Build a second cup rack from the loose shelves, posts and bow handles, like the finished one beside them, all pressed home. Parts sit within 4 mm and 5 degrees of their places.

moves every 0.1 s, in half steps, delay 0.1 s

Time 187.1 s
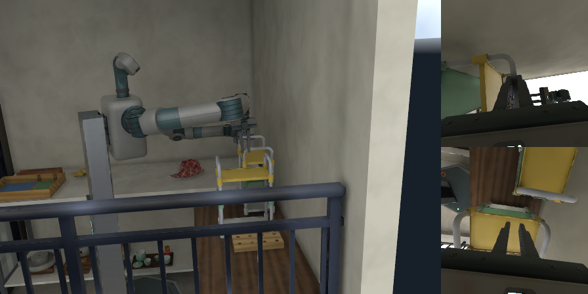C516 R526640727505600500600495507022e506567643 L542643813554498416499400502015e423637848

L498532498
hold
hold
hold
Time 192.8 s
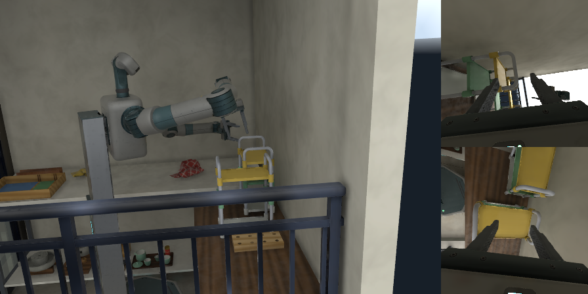C516 R517615718526596509596474506080e497557627 L523644842555499416499400501080e410634861

R488490492503500495500
hold
hold
hold
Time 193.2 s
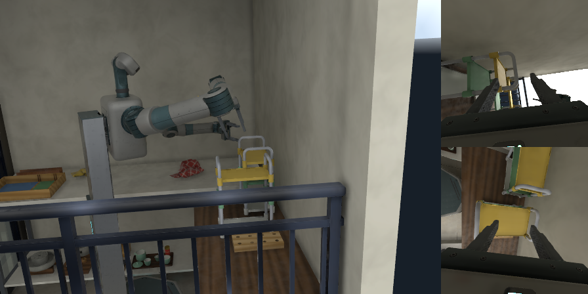C516 R514613716530595512595469505080e495556624 L523644842555499416499400501080e410634861

hold
hold
hold
hold
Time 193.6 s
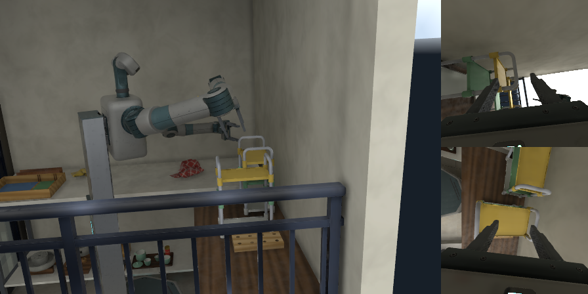C516 R514613716530595512595469505080e495556624 L523644842555499416499400501080e410634861

R500498498
hold
hold
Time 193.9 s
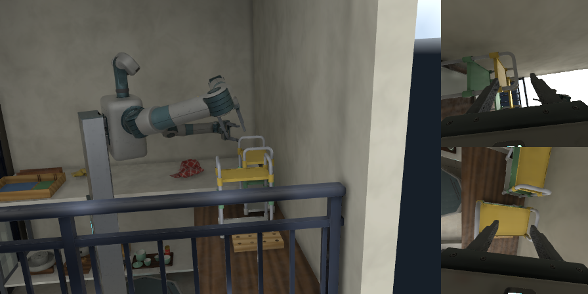C516 R514613716530595512595469505080e495556623 L523644842555499416499400501080e410634861

hold
hold
hold
hold
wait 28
done
